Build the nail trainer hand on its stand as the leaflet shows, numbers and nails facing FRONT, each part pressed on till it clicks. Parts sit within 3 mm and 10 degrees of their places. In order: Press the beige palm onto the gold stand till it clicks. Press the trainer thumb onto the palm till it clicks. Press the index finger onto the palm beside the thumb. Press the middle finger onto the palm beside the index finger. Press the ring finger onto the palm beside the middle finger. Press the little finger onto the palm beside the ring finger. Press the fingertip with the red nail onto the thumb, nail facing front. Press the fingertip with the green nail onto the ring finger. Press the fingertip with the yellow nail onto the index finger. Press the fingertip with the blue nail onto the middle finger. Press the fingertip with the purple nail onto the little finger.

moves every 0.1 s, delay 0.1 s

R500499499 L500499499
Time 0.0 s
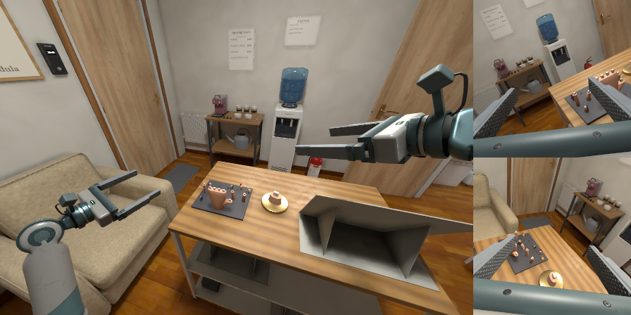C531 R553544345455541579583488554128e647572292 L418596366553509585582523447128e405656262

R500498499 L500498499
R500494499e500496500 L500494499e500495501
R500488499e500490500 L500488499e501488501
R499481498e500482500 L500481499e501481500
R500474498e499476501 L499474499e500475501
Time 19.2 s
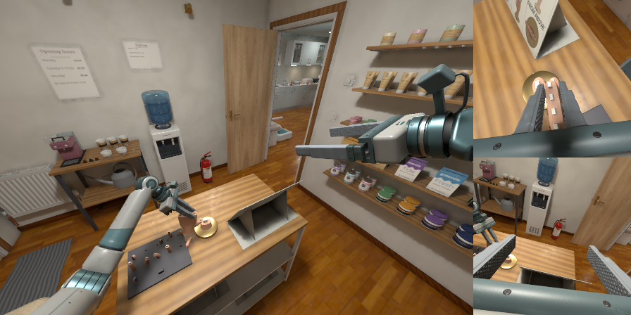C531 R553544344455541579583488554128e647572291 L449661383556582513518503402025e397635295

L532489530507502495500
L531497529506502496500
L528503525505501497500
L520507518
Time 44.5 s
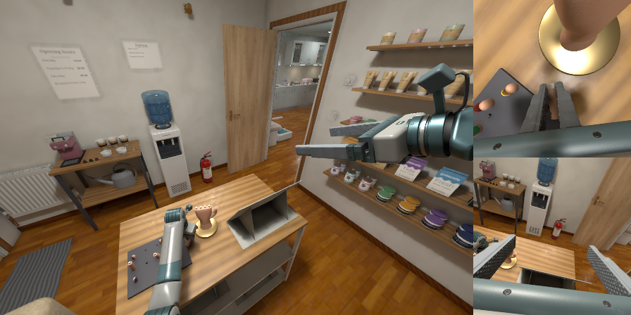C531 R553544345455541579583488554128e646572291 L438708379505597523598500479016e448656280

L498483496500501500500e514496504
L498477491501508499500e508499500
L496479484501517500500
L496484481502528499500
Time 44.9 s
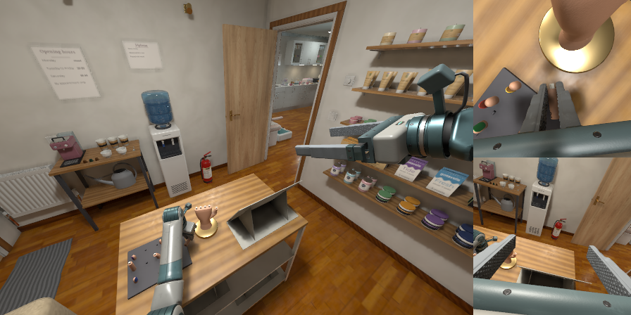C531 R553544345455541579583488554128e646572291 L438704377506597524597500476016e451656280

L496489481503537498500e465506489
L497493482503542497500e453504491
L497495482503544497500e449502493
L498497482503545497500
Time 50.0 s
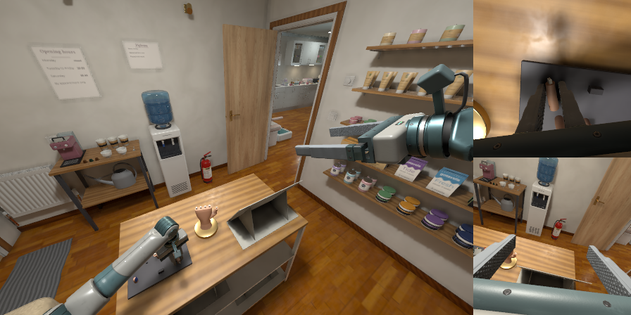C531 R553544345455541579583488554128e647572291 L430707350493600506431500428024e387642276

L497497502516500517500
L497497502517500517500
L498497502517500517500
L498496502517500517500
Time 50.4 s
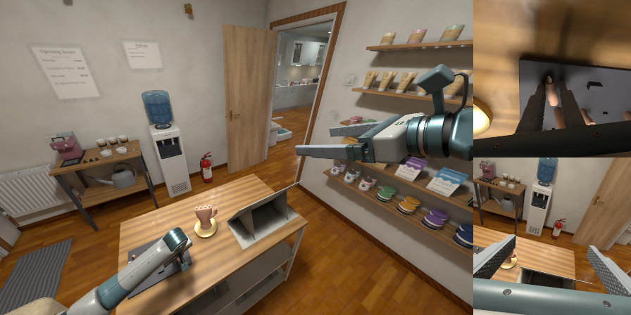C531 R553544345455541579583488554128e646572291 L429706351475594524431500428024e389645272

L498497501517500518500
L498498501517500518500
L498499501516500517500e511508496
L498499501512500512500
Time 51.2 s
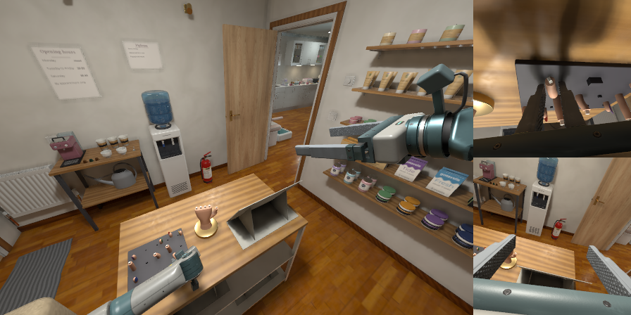C531 R553544345455541579583488554128e646572291 L428705352452574546431500428024e394649269

L499499499500500500476
hold
hold
hold
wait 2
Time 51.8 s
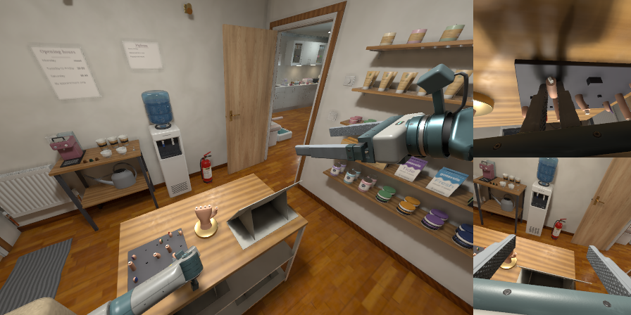C531 R553544345455541579583488554128e646572291 L428705352452574546431500428016e394649269

L500491500
L500482500
L502465503
L505451507499500499500
L510443513494497494500e506490531
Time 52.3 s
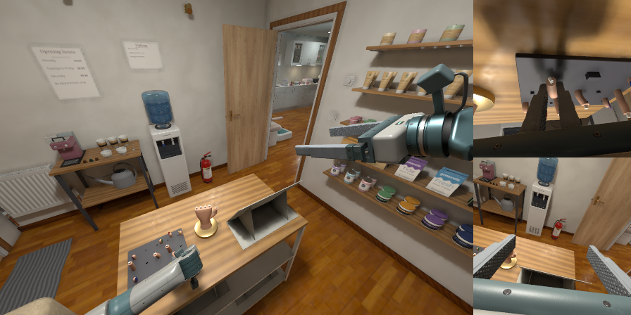C531 R553544345455541579583488554128e646572291 L428701353452574546431500428016e393648270

L515443517488494487500
L518451519484491482500
L521459519482490478500e512478552
L522464519481489476500e500464558
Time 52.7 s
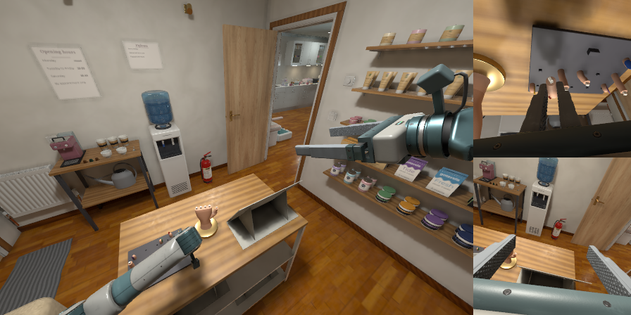C531 R553544345455541579583488554128e646572292 L432684358458583537434500425016e396645280

L524463521480488472500e495456560
L528462524479487469500e498455556
L532461528479486465500e500455551
L535461532480486464500e499454547
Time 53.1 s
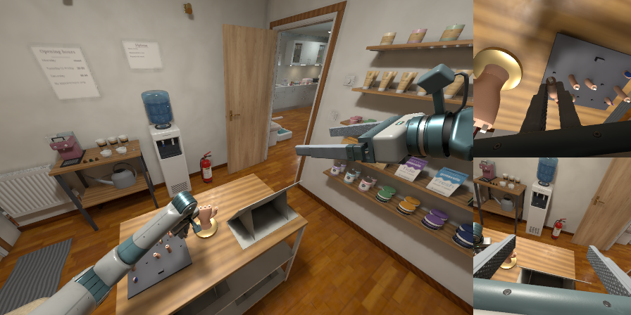C531 R553544345455541579583488554128e646572291 L440673364480597513444500417016e397634297

L537462535481486463500e498454542
L538464538483485462500e498456537
L539467541484485461500e503462532
L539471545486485462500e515473528
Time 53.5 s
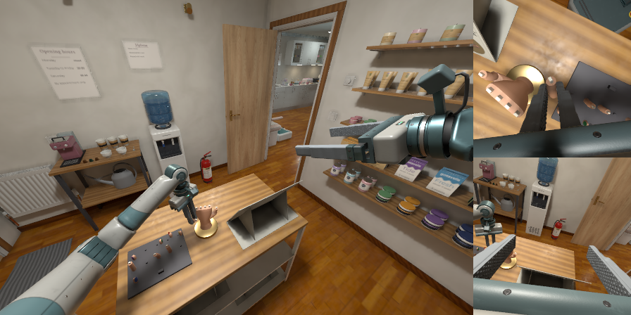C531 R553544344455541579583488554128e646572291 L451662375518598491457499410016e396620311

L540478549489485463500
L538486548491487469500
L531497540495491479500
L522503529
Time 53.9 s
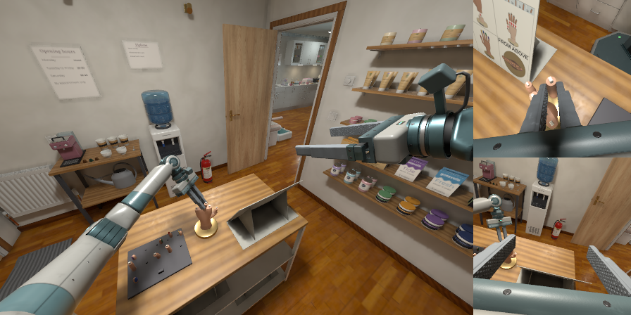C531 R553544344455541579583488554128e647572291 L464654389557581482471499404016e403613320

L512505516
hold
hold
hold
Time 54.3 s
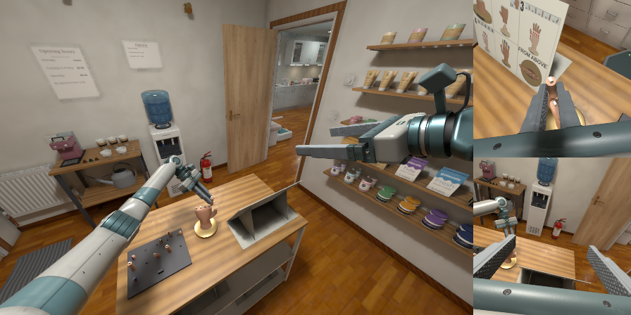C531 R553544344455541579583488554128e646572291 L469654397565575483475500403016e410610324

hold
hold
hold
L496499499500499500500
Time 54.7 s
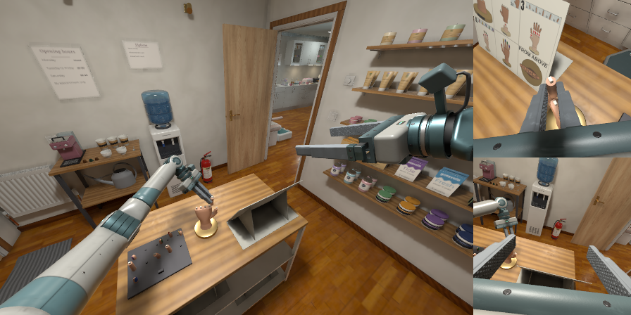C531 R553544344455541579583488554128e646572291 L469655397564575484475500403016e410610324

L491499500500498500500
L488500501500497500500
L487501501
L491503500
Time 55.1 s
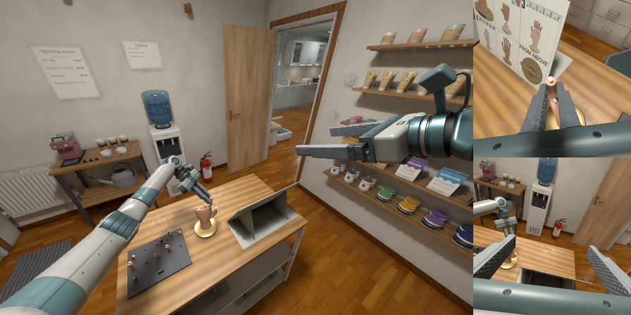C531 R553544344455541579583488554128e646572291 L468655397565575485477500403016e409610323

L494505499
L498507499
L499509499
L501509499
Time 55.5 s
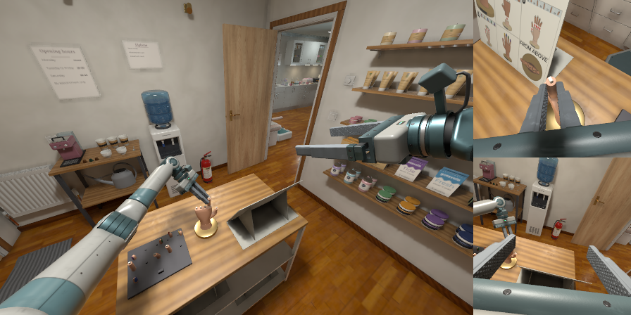C531 R553544344455541579583488554128e646572291 L465656398565575485478500402016e408611323

L502508500
L501509499
L500511499
L500511499500499501500
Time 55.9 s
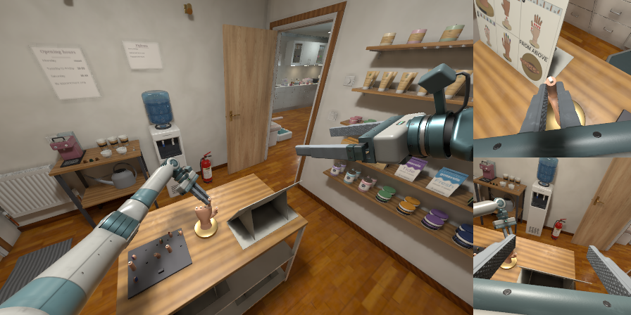C531 R553544344455541579583488554128e646572292 L466658399565574485478500402016e410611324

hold
hold
hold
L499507498
L499504497
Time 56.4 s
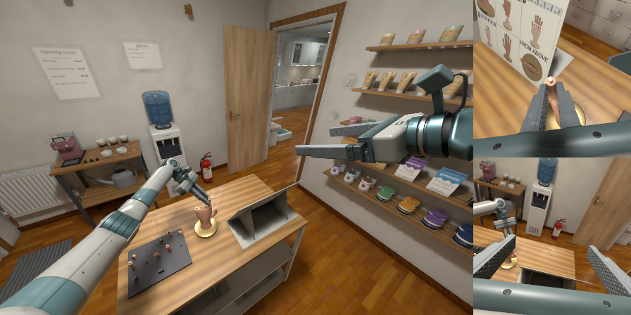C531 R553544345455541579583488554128e646572292 L466658399566574485478500402016e410611325

L498503497
L498503496
L497503497
L497503498
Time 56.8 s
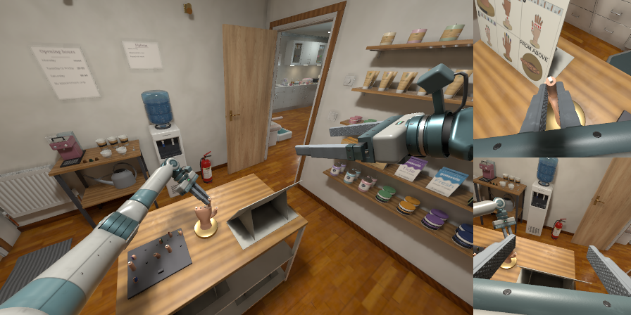C531 R553544345455541579583488554128e646572291 L465657398566574486479500402016e409611323

L497503499
L497504500
L498504501
L499504502
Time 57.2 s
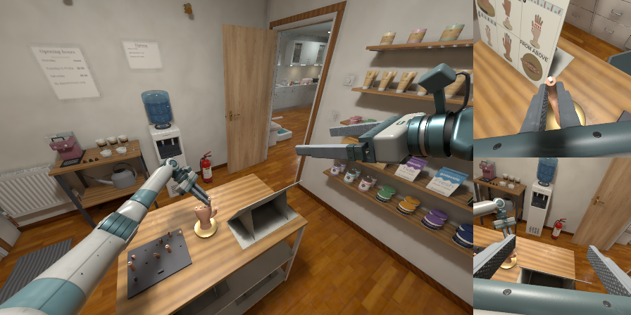C531 R553544344455541579583488554128e646572291 L465657398566574486479500402016e409611323

L500504502
L501505501
L500506500
L499507498
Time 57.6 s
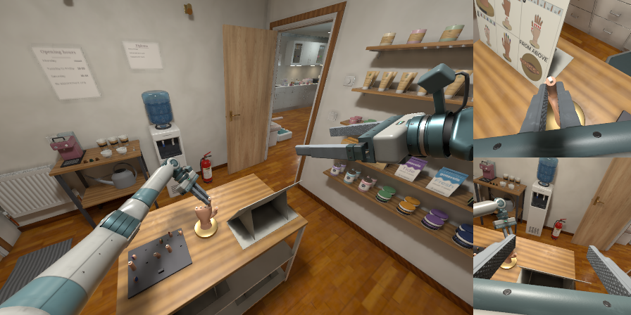C531 R553544345455541579583488554128e646572292 L466658399566574485478499402016e410610325

L499509498
L499511498
hold
hold
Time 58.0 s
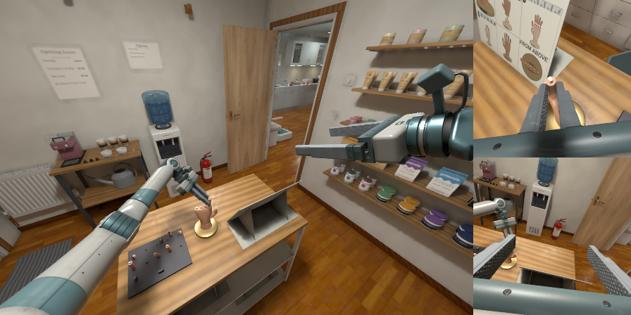C531 R553544345455541579583488554128e646572292 L466658399566574485478500402016e410611324

hold
hold
L499506499
L500501499500500502500
L502494498500501502500
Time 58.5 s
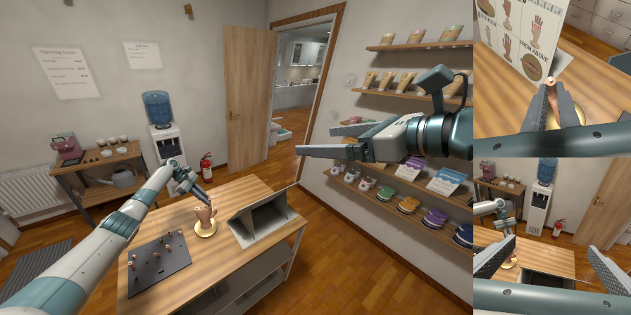C531 R553544345455541579583488554128e646572292 L466658399566574485479500402016e410611325

L504489497501502501500
L509488496
L511490495501502500500
L509494495500502500500
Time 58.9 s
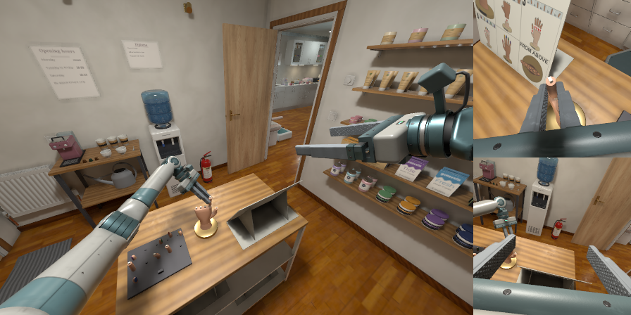C531 R553544344455541579583488554128e646572291 L467655397565575485477500403016e409611323

hold
hold
L501499499
hold
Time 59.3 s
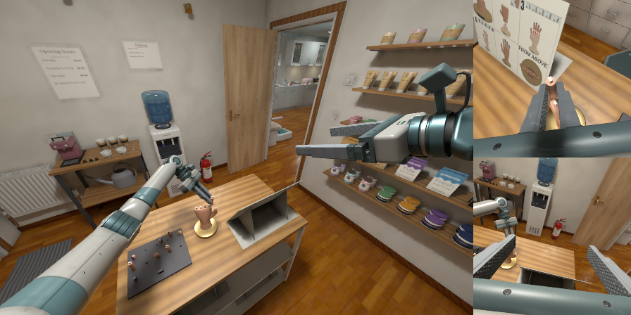C531 R553544344455541579583488554128e646572291 L469655397564575483475500403016e410610324

hold
hold
hold
L499499498
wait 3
L495499499501499499500
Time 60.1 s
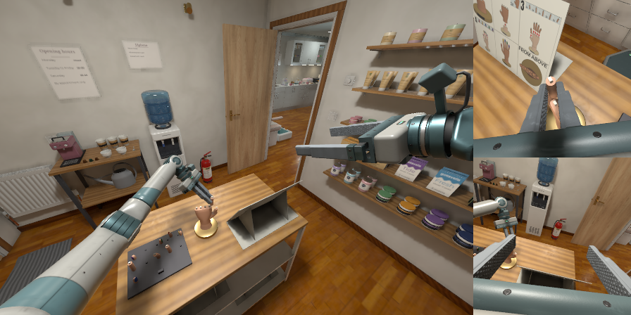C531 R553544344455541579583488554128e646572291 L469654397564575483475500403016e410611324

L491499500501497499500
L488500500501496499500
L488502500501496499500
L491504499
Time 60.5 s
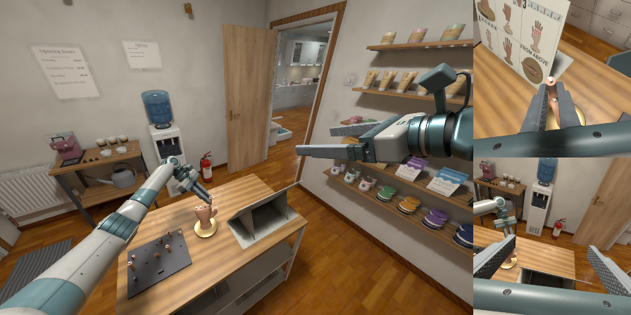C531 R553544344455541579583488554128e646572291 L467655397565574486478501402016e409611323

L495506499
L498508499
L500509499
L501509500
